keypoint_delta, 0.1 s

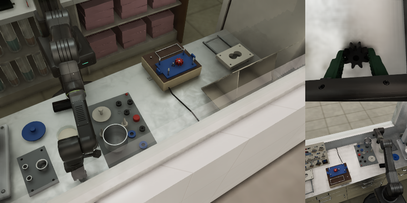R -261 1080 436, 0 100 -1, 34 -1 -94, 42. Base. Camera 1099, 3 80 60, 100 -3 0

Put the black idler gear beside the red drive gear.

R500500499503500494496501513 B500500500
